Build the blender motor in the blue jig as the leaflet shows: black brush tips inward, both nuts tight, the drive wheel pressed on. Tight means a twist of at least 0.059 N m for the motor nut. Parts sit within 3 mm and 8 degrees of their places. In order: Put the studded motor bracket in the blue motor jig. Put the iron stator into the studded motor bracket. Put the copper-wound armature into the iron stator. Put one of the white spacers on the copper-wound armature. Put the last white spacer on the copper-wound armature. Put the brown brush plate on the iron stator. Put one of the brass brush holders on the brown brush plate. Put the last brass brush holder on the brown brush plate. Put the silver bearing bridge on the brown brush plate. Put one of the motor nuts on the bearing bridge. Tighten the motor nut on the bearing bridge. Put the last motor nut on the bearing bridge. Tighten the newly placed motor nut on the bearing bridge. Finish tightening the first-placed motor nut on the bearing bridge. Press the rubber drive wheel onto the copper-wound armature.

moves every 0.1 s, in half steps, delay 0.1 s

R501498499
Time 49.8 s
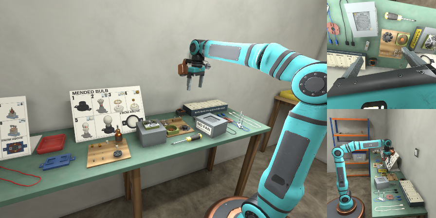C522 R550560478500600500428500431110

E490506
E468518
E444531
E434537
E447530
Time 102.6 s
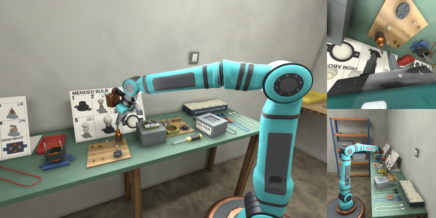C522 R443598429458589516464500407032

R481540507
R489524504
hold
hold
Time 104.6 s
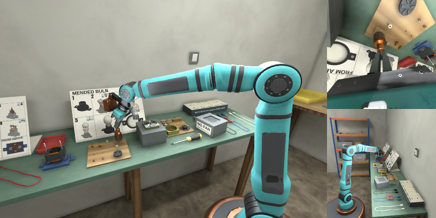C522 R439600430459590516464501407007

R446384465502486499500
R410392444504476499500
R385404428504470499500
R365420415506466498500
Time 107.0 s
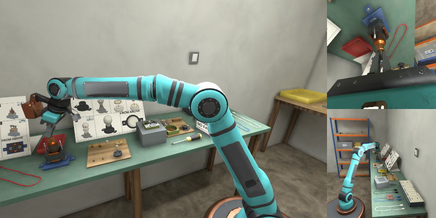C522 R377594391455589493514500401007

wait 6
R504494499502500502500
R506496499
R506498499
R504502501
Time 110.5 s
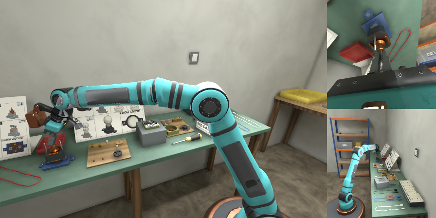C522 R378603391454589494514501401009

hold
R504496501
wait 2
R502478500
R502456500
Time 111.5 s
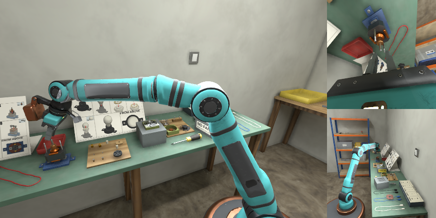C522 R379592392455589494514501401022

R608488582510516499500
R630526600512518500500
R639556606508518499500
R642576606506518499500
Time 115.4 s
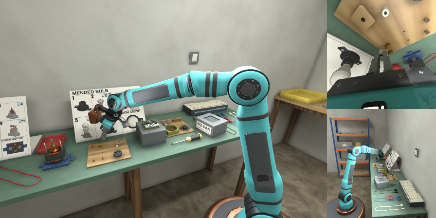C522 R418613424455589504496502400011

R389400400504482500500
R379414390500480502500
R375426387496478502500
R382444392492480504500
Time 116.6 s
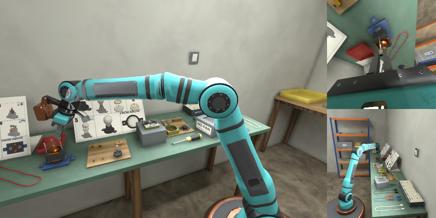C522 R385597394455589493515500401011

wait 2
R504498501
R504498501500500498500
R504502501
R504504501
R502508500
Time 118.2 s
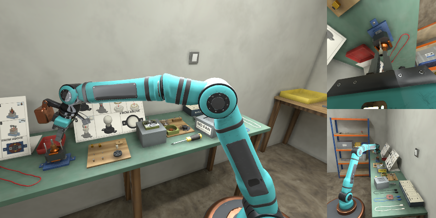C522 R385600394455589493515500401011

R502522498
R502540498
R504552499
R504552501
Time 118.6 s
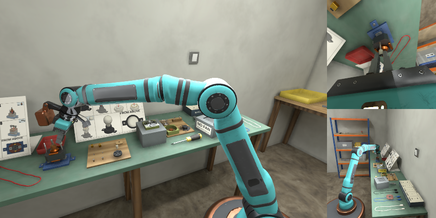C522 R385604394456589494515500401011

R504546501
R504530501
hold
hold
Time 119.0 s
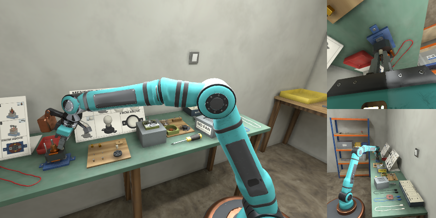C522 R385611394455589493515500401011

hold
R502500498498500498515
R502500498498500498507
R502498500
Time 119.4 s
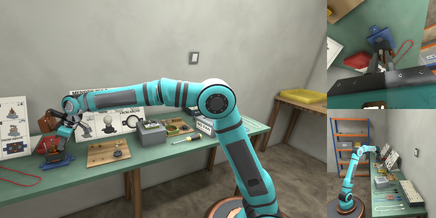C522 R385611394456589493515500401025

R502496500500500500500
hold
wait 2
R502478500
R504456501
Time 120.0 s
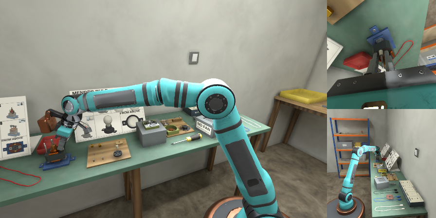C522 R385611394456590493515500401018

R504426501
R508406501502498500500
R527408510510488500500
R555426523522474499510
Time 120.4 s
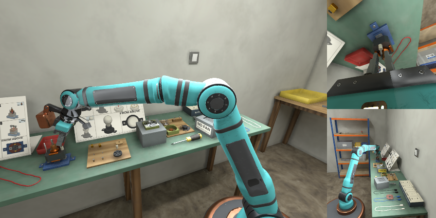C522 R385602394456590493515500401018

R598462544539448496500
R635496561554424492500
R658524570564402485500
R667540573563388479500
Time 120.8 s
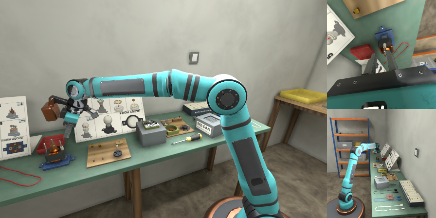C522 R396596399458591498534514407028

R669562570549390467500
R668582567534402455500
R656602559516424447500
R640606552503446444500
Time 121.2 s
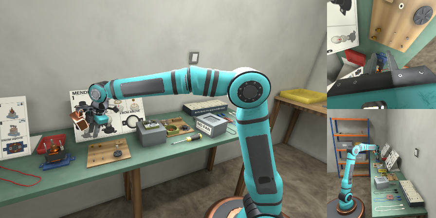C522 R420604409469595505579529446028

R614594540496466450500
R584572529495480459500
R554544518
R529522509497496484500
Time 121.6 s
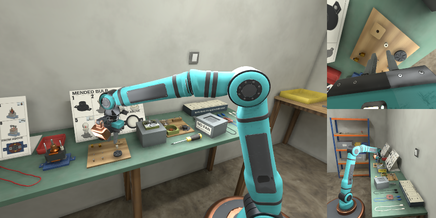C522 R438619416493600501594507468028

hold
R506500500
hold
hold
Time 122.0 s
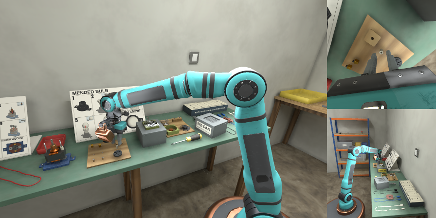C522 R441622417499600500595501469028

hold
R503508501502500499500
R501518502
R501526502502498499500
R501528502
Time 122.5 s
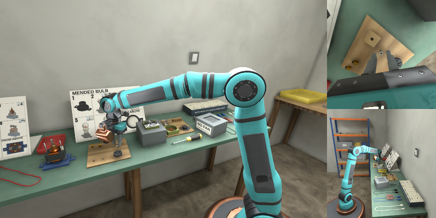C522 R441624418500600500595500469028

R502522499
hold
hold
R502498499500500500472
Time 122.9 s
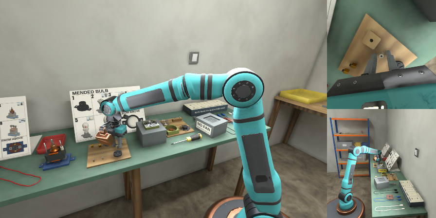C522 R441627418500600501595500470028

hold
hold
hold
hold
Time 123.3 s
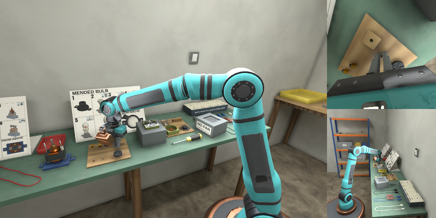C522 R441627418500600501595500470010

hold
R503480501
R497460499501502502500
R479432492502508514500
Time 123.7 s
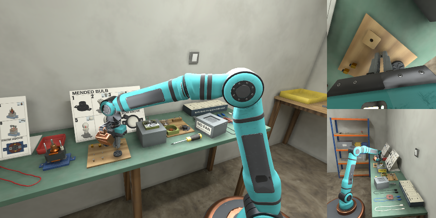C522 R441625418500600501595500470010

R453410483505514528500
R419390472507524546500
R392376463508532559500
R372374455503542563500
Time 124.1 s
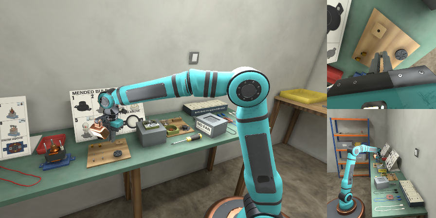C522 R434614415487599503592513463010

R357380446496550561500
R347396440486558547500
R340414435477564535500
R336430431470568520500
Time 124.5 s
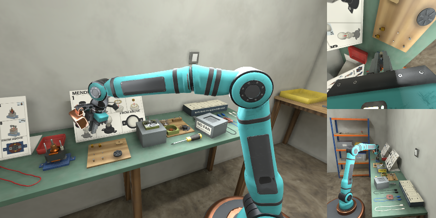C522 R410595407461591509570536438010

R340444429467566505500
R361458436471554487500
R384468444477542471500
R405476452482530461500
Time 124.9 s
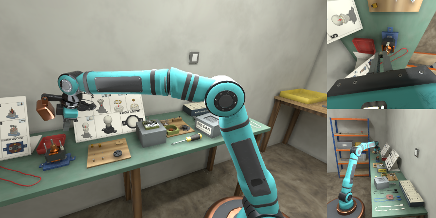C522 R388588397465593506548524415010

R424484459485522457500
R439492466490516459500
R451498473490512462500
R460504476493510463500
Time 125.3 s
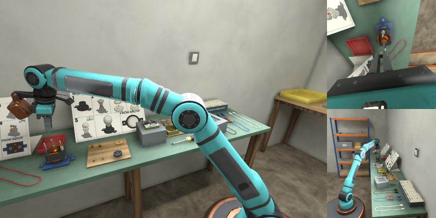C522 R377586391485599503542509410010

R470528479495508469500
R479554484496506476500
R491566490
R498562495
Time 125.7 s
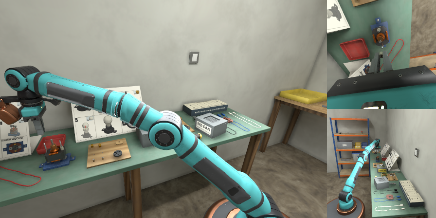C522 R373591389498600501540501408010

R501544498499500497500
hold
hold
hold
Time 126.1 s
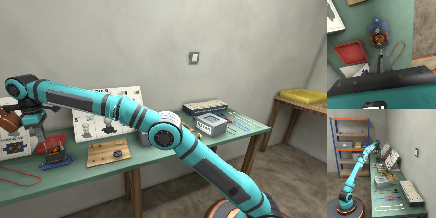C522 R372598388500600500540500408010

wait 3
R504498500501500498500
hold
R504502500502500496500
R504504500
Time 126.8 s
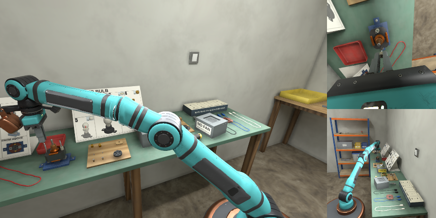C522 R372598388501600500540500408010

R504506502
R504508502
R504508502
R504510500
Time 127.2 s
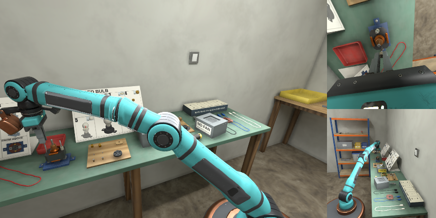C522 R372600389502600501540500408010

hold
hold
hold
hold
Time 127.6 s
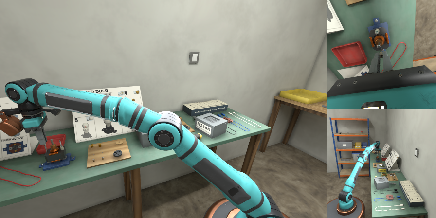C522 R372601388502600501540500408010

R504510502
R504522502
R504542502
R503552499
R503556499
